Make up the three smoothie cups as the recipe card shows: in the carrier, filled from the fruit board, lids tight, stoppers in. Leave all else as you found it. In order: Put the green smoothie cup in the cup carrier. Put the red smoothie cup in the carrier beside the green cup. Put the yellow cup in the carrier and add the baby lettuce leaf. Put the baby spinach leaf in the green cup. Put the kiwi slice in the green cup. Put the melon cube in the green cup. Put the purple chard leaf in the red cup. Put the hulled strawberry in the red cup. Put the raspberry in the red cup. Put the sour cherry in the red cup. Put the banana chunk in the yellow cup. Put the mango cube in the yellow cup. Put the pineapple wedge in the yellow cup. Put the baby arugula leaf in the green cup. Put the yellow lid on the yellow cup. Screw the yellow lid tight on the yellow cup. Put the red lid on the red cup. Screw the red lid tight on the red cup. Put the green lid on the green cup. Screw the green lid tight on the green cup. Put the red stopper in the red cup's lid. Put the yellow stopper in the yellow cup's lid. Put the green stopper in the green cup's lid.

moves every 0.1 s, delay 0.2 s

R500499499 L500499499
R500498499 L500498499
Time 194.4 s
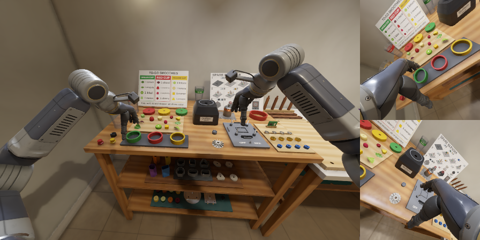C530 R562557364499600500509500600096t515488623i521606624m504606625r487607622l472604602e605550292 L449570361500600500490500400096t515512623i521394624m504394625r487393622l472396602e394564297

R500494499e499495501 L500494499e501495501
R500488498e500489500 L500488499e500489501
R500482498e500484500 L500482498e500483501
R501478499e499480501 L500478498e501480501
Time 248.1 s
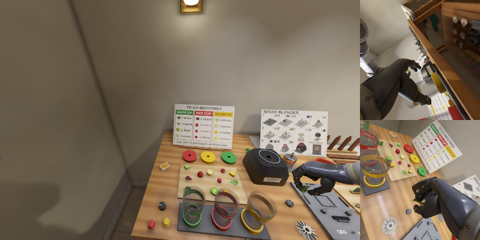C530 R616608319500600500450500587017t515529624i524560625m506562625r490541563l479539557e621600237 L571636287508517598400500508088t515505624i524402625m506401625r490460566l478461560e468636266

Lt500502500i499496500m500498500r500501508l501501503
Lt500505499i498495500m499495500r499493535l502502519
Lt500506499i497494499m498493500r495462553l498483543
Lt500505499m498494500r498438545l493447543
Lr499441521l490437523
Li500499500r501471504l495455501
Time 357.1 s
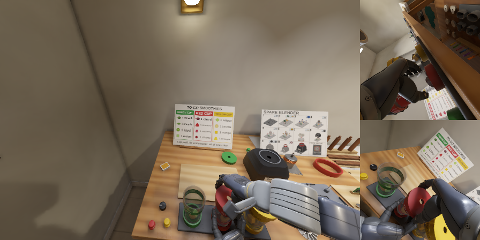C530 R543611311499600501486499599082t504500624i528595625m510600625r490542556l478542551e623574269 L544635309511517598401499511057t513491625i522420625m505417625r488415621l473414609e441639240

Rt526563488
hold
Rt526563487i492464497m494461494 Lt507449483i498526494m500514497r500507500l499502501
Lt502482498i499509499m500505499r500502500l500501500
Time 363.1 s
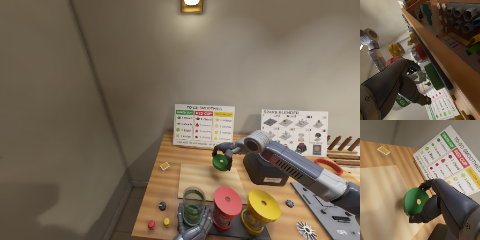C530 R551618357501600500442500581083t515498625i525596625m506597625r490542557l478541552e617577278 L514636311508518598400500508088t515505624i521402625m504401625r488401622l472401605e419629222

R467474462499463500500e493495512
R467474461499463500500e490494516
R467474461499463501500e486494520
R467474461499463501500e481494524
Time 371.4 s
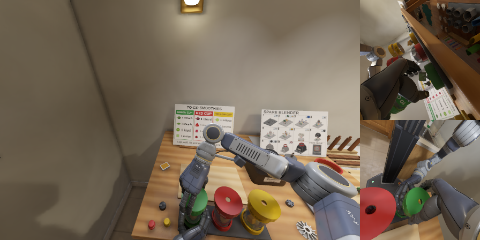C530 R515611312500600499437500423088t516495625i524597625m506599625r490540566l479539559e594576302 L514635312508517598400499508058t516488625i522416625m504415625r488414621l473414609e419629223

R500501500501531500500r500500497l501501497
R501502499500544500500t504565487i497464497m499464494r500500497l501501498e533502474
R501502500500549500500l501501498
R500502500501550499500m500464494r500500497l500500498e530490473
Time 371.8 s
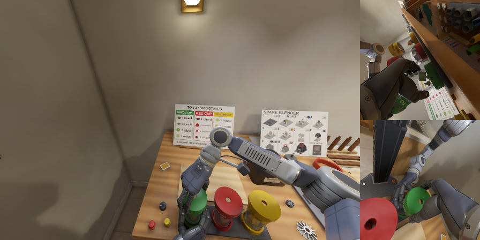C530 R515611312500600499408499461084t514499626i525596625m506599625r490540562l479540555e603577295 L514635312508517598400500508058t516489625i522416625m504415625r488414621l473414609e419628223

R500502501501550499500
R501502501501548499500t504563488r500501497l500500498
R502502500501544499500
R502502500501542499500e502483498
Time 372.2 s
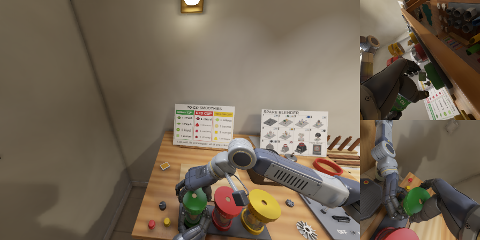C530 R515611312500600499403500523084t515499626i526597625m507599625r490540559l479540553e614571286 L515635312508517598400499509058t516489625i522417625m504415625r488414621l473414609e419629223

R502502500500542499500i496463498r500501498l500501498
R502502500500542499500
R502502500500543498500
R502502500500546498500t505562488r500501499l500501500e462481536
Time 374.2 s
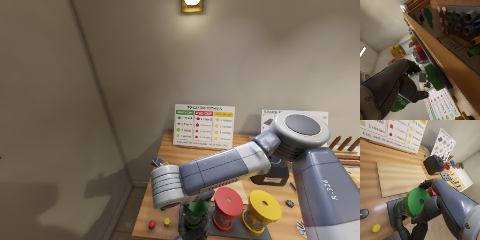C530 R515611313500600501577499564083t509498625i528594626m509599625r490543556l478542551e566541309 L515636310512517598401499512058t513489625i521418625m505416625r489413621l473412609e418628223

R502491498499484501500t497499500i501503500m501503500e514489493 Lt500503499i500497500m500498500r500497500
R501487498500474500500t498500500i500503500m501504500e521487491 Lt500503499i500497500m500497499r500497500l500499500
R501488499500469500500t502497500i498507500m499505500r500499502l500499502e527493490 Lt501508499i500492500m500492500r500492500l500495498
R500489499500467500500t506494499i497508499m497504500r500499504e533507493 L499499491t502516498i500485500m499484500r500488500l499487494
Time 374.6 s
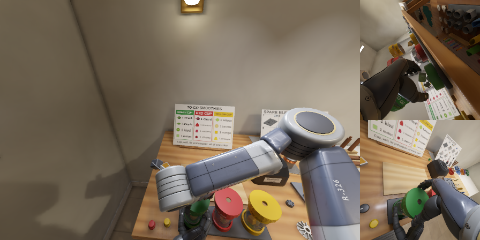C530 R515608312500600500560500580090t506495624i529598626m511602626r490543556l478542551e571537306 L515635311509518598400499509065t513493624i521414625m505413625r489410621l473410609e419628223

R500489499500467500500t507494499i496506499r500497505l501498505e537511491 L499499479t502515500i500483500m499483501r499485500l499490495
R500490498500467501500t506496500m497501500r500499506l501499503e539507485 L500500466t501508500i500491500m499490500r499490500
R500490498500467500500i498500500e541506482 L501501456t501500501i500499500m500498500r499496500l498494497
R500492498501476500500t502499500r500501503l501499503e530507486 L501499464i500504501m500504500r500502500l499497499
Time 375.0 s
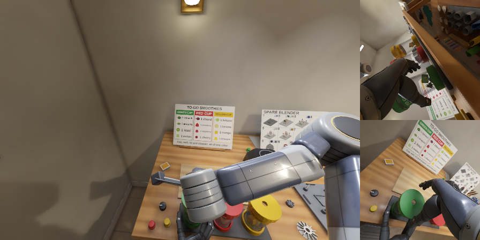C530 R515603312500600500507500600096t513489623i525606624m507606626r490540562l479540556e587540302 L514636300508518598400500508096t514509624i521397625m504395625r488394622l473402605e417624216

R500496499500490500500i499500500r500500502e514503493 L500499483t500498500m500505500r500505500l499499500
R500499500500498500500r500500502 Lr500506500
Rl500500502 Lt500499500
Lm500501500
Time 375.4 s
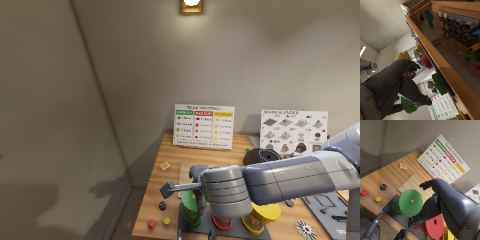C530 R515601312500600500492500600096t514488623i524606624m507606626r490540565l479539558e595541298 L514635294508518598400500508091t515506624i521400626m504400625r488399622l472401605e413621215

hold
R500500498
R500501498 L501499499
R500501498
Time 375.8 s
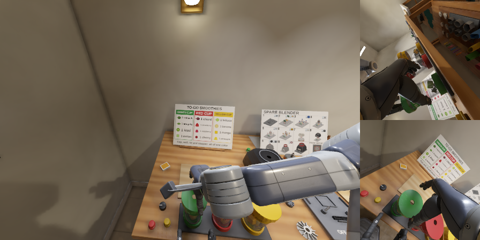C530 R515601312500600500492500600096t514488623i524606624m507606626r490541566l479539559e595541298 L514635294508517598400500508091t515506624i521400626m504400625r488400622l472401605e413621215

hold
hold
R488504497500494500500t501505501i500495501m500495500 L520500492
R475510495500487500500t501512501i500488501m500488500 L540500486
R464515494500482500500i500487501e477510517 L548500488
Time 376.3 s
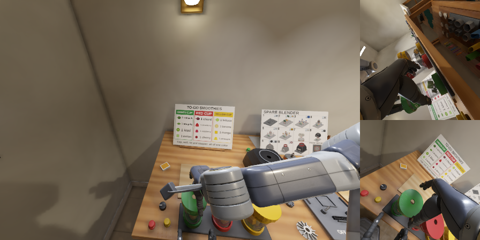C530 R513602312500600500488500599096t515489623i524604625m507605626r490541566l479539559e593542299 L518635293508518598400500508091t515506624i521400626m504400625r488400622l472401605e416624216

R456518493500479500500t500513500i500489500m500489500e470511519 L548500492
R452519492500478500500t500512500i500489500m500489500e468514519 L540499494
R452520492500477500500t500513500i500489500m500488500e469516516 L529499495
R454523492500476501500t500514500i500489500m500488500e472518512 L515500496
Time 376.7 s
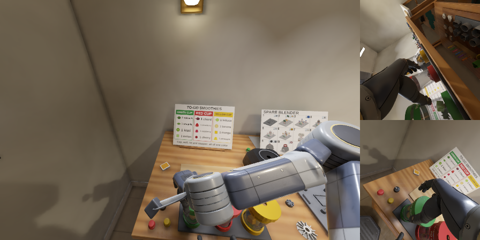C530 R497609309500600500463500593073t515503624i524590626m507592626r490541566l479539559e580547307 L536635289508517598400500508090t515506624i521400626m504400625r488400622l472401605e433636229

R458527492500476501500t500512500i500489500m500488500e476521510
R466535493500475501500t500505500i500493500e486526508
R476540495500474501500t501513498i499492499m500492498r500500499l500500499e492526504
R487537497500478501500t499500500i500496500m500497500r500500501l500500501e501521502
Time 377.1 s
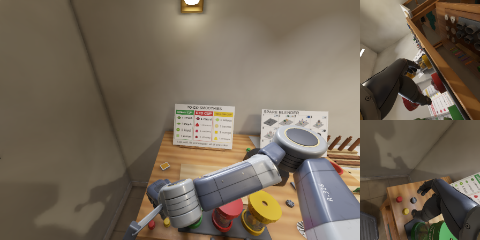C530 R478620306500600500432501573043t515519624i524576626m507577626r490541566l479539559e570556312 L542635288508517598400500508090t515506624i521400626m504400625r488400622l472401605e436637234

R495529499500485501500t499500500i500498500m500499500l500500501
R499516500500492501500t501519495i499488497m499489497r500500499l500500499 L501500499
R501505499t500501500i501500500m500499500r499500500l500500499
Rt500497501i500502501
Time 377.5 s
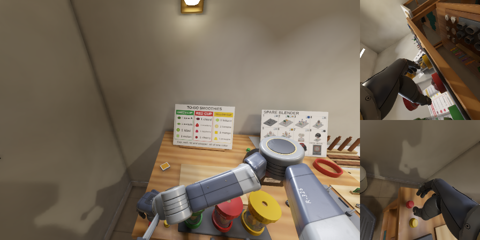C530 R473636305500600500414500551035t515522624i524571625m507572625r490541566l479539560e570564312 L542636288508518598400500508090t515506624i521400626m504400625r488400622l472401605e436638233

Rr500500501l500500501
Rt500495501i500502500
hold
R499500500
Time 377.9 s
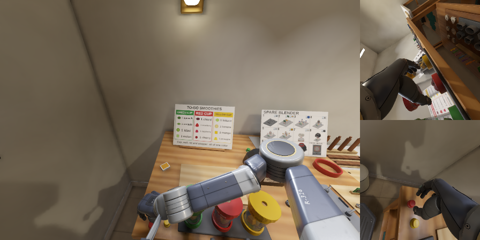C530 R473636306500600500414500550033t515523624i524571625m506571625r490541566l478539560e570564312 L542636288508518598400500508090t515506624i521400626m504400625r488400622l472401605e436638234

hold
R500499500
hold
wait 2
R500514498
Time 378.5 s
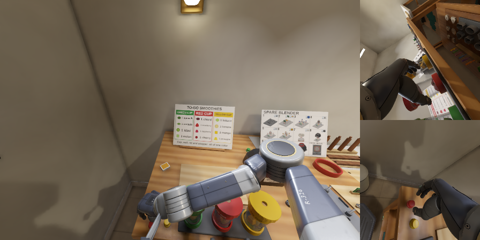C530 R473636306499600500414500550033t515523624i524571625m506571625r490541566l478539560e570564312 L542636288508517598400500508090t515506624i521400626m504400625r488400622l472401605e436638234

R500526498
R500525498e496516500
R500518498e497510500
R500509499e499505500
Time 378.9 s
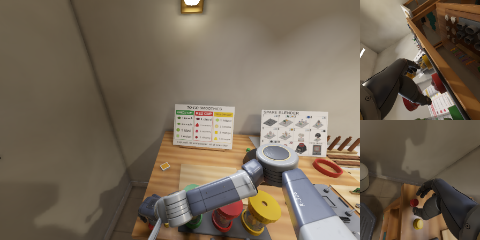C530 R473644306500600499414500550033t515523624i524571625m506571625r490541566l478539560e569570312 L542636288508518598400500508090t515506624i521400626m504400625r488400622l472401605e436638234

Re501501500
hold
Rt500505500i500496500m500496500
Rt500511500i500489500m500489500
Rt500505500i500499500m500498500r500500499l500500499
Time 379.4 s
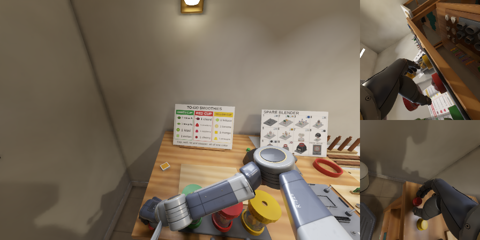C530 R473646306499600500414500550032t515523624i524570625m506571625r490541566l478539560e569571312 L542635288508517598400500508090t515506624i521400626m504400625r488400622l472401605e436638234

Rt500502500i500498500m500498500r500499500l501500500
Rt500500499i500499500m500499500
Rt500505498i500495499m500495499r500500499l500500499
Rt500502500i500497500m500497500r500501500l499500500
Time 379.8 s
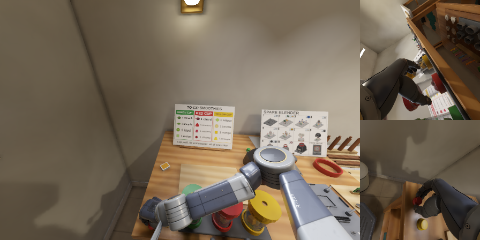C530 R473646306500600500414500550021t515529624i524565625m507566625r490540566l479539560e569571312 L542636288508517598400500508090t515506624i521400626m504400625r488400622l472401605e436638234

Rt500498501l500500501
Rt500502500m500498499l501500500
Rt501507498i499497499m500497498r500500497l501501497
R500498499t501509497i499496498m500496498l501500497
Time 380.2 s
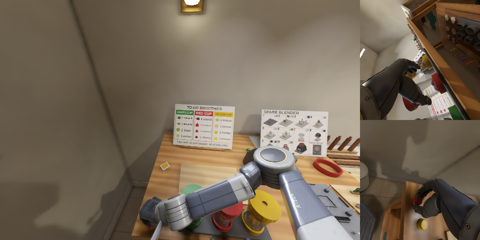C530 R473646306499600500414500550018t515530624i524563625m507563625r490541566l479539560e569571312 L542636288508517598400500508090t515506624i521400626m504400625r488400622l472401605e436638234

R500486499500498500500t501509498i499495499m499494499
R500472499500496500500m499494498r500500497l500500498
R501459499500492499500l500500498
R503451499500489499500m500494498r500500497l500500498
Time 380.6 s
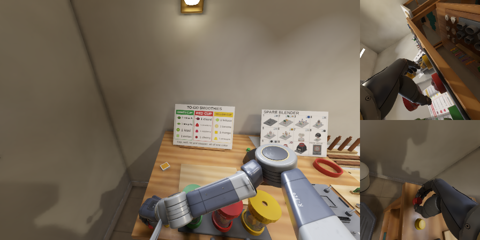C530 R473640306499600500412500548016t515531624i523562625m506563626r490540563l479539557e570566312 L542636288508517598400500508090t515506624i521400626m504400625r488400622l472401605e436638234

R507447499500486500500t500509498r500500497l501501498e518458490
R512448500500485500500e525465487
R520451500500484500500r500501497l500501498
R527455500499482500500
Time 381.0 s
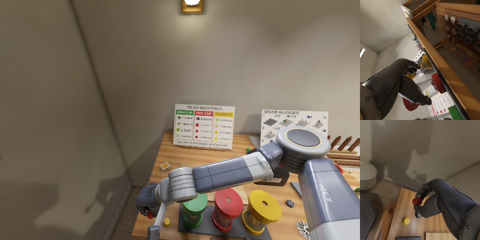C530 R477617306500600500404500530016t515531624i523562625m506563626r491540559l479540554e578549308 L542635288508517598400500508090t515506624i521400626m504400625r488400622l472401605e436638234

R536462501499482500500
R543469502499482500500i500495498r499501498l500501498
R548479502499482500500e539520479
R551487503499483499500e537520477
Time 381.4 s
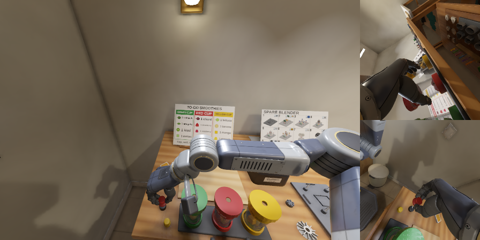C530 R492600307500600500400500503016t515531624i524561625m506563626r490541557l479541552e595551301 L542635288508518598400500508090t515506624i521400626m504400625r488400622l472401605e436638234

R553494503499485499500e532522476
R554499503499486499500e530522474
R554501503499486499500e526519474
R554501503499487499500e522518475
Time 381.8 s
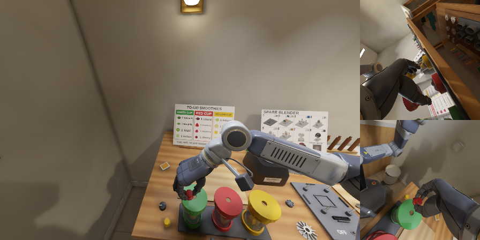C530 R518596309499600500403499477015t514531624i524561625m506563626r490542556l478542551e610560289 L542635288508518598400500508090t515506624i521400626m504400625r488400622l472401605e436638234

R554501503499487499500e519515476
R551503503499487499500e515510479
R536511502499488499500m500493497r500501500e508512487 Le501501498
R520519501500491499500
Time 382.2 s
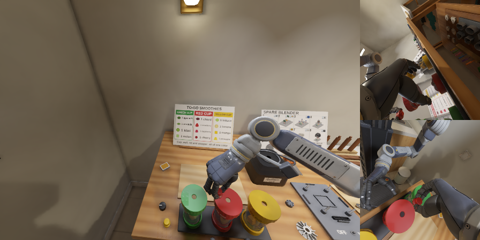C530 R540597310499600500409499458015t514531624i524561625m506563626r490542556l478542551e618566279 L542635288508518598400500508090t515506624i521400626m504400625r488400622l472401605e436637234

R508515500500495498500
hold
hold
hold
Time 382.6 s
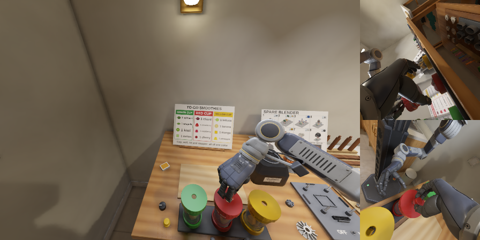C530 R544602311500600500412500452015t514531624i524561625m507563626r490543556l478542551e619570277 L542635288508517598400500508090t515506624i521400626m504400625r488400622l472401605e436637233

R499500499500500500500
Rt502509498i499497500
R499501499t503517494i498493498m499489495r500500501l500500501
R498503498t504528489i497487496m499484492
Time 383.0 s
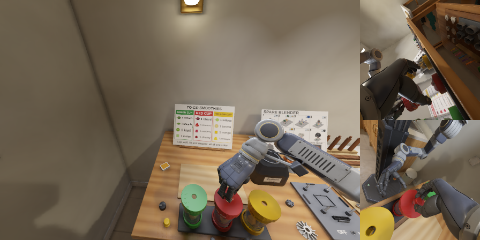C530 R544602311500600500412500452015t514531624i524561625m507563626r490543556l478542551e619570277 L542635288508517598400500508090t515506624i521400626m504400625r488400622l472401605e436637233

R497505497t504530487i497486494m499483491
R498507498t504529488i498485495m499482491r500500499
R499508499l500500499
R499508499t504528489i498486495r500501499
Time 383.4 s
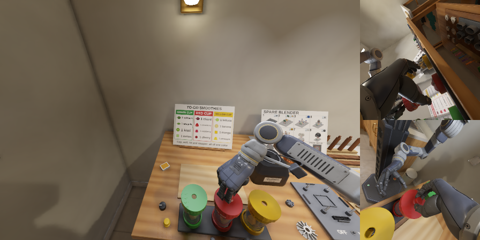C530 R543605310500600500412500452014t515533624i524560625m507563626r490542557l478542552e619572277 L542635288508517598400500508090t515506624i521400626m504400625r488400622l472401605e436637233

R499510499t504525490i497487495
R500514499t504522492i497489496m499485493
R501515499t503521493i498490497m499488495e501506497
R501515499t503521493i498491497e501505497
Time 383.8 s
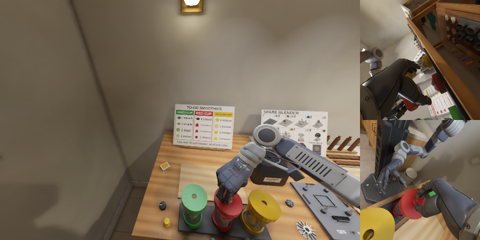C530 R543607311499600500412500452014t514532624i524559625m506562625r490543556l478542551e619573277 L542636288508517598400500508090t515506624i521400626m504400625r488400622l472401605e436638233

R500516500t504527490i498489496m500486495e500505499
R500516500t504528489m500486494
Rt505531487i498488495m500485493
Rt505533486i497487495m499484493
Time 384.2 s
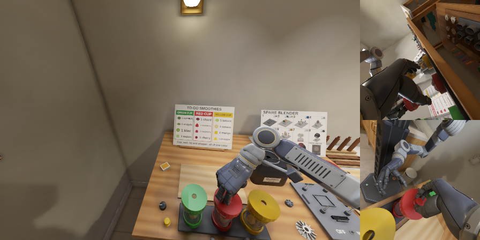C530 R543607311499600501412500452014t514531624i524558624m506562625r490543556l478542551e620573277 L542636289508517598400500508090t515506624i521400626m504400625r488400622l472401605e436638234

Rt505534485i497486494m499483492
R501511500t505535485
R501503500
R500499500t503518494i499493497m501491496
R500499500t500499500i500499500m500499500
R499491499t500498500i500501500m500501499
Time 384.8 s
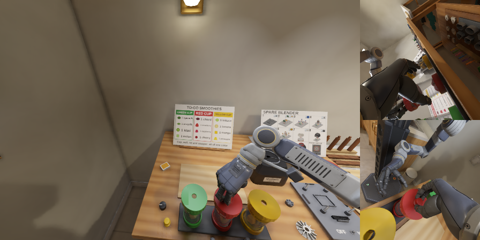C530 R543607310500600500412500452014t513532624i524559625m505562625r490543556l478542551e619573277 L542636288508518598400500508090t515506624i521400626m504400625r488400622l472401605e436637233

R496478498t500497500i499502500m499502499e499486504
R488472498500495500500t500497500i499503500m500504500e493481514
R477475498500487500500t501493500i500509500m500508500r500499502l500499501
R466484498500480499500i500509500m501507500r500500504l501497503
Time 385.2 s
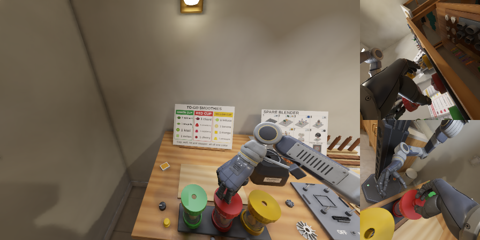C530 R542601310500600500413500451018t513529624i524560625m505563624r490543556l478542551e618568279 L542636288508517598400500508090t515506624i521400626m504400625r488400622l472401605e436638233

R457493498500475499500m501505500r500499504l501498505e461492544
R453499498500472500500i500504501m501502501r500497504e454493543
R452500497500471500500t501499501r500497504e448495540
R455501496500472500500r500499504l500501503e446497534
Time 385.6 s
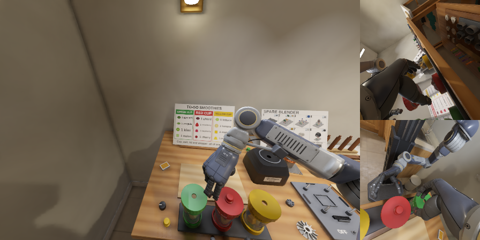C530 R527595309500600500433500425032t514523624i523570625m506571625r490542560l478539555e601564298 L542635288508518598400500508090t515506624i521400626m504400625r488400622l472401605e436638233

R459503497500472500500t501500500r500500504e446498527
R464507497500472500500r500500502l500500502e448491520
R468511497500472500500r500500502l500500501e451486514
R470515497500475500500e455486509
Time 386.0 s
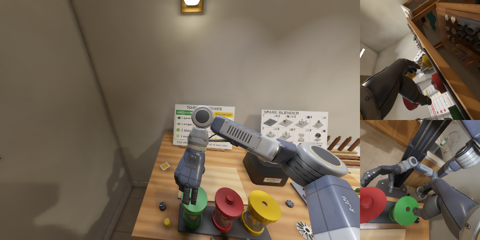C530 R508596308500600499472500404034t515522625i524571626m506571626r490540565l478540558e577561310 L542636288508517598400500508090t515506624i521400626m504400625r488400622l472401605e436638233

R472522498501480501500l501500501e461495506
R476531499501488501500e470509504
R479541498500495500500e476520503
R483549498l500499501e483524502
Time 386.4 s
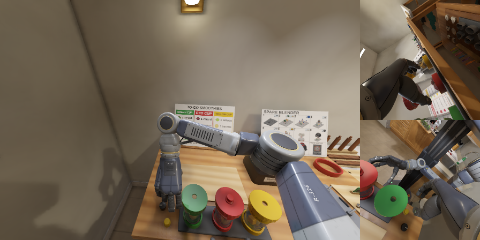C530 R495604308500600500506500400034t515522624i524571626m506571626r490540566l479540559e560559313 L542635288508517598400500508090t515506624i521400626m504400625r488400622l472401605e437638233

R489553499e488527500
R494549499e493525499
R498539499e498519498
R500525499501500501500
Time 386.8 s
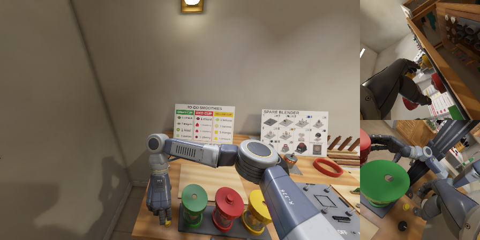C530 R488629307501600499508499400034t515522624i524571626m506571626r490540566l479539560e553571313 L542635288508517598400500508090t515506624i521400626m504400625r488400622l472401605e437637233

R500510498
hold
R501499499
hold
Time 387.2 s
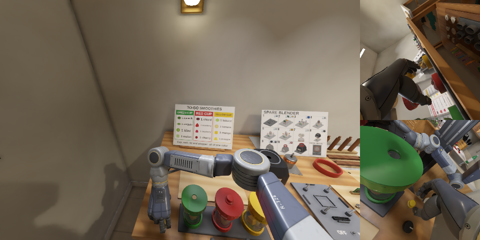C530 R488636307500600500508500400034t515522624i524571626m506571626r490540566l479539560e553575313 L542636288508517598400500508090t515506624i521400626m504400625r488400622l472401605e436637233

R500506499
R501519499
R501525499
R501521499e498508499
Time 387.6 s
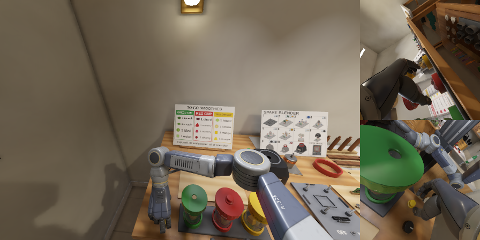C530 R488639307500600500508500400034t515522624i524571626m506571626r490540566l479539560e553577313 L542636288508517598400500508090t515506624i521400626m504400625r488400622l472401605e436637233

R501513499
hold
R500500499
Rt500503500i500495500m500495500
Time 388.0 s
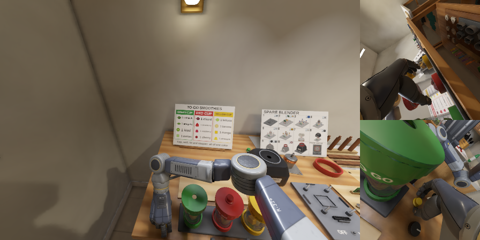C530 R489646307500600500508500400034t515522624i524571626m506571626r490540566l479539560e553579312 L542635288508518598400500508090t515506624i521400626m504400625r488400622l472401605e437637233

Rt500511500i500489500m500489500
Rt500503499i500497499m500498499r500500499l500500499
Rt500501500i500497499m500497499r499500500
Rt500503500i500497500m500496500
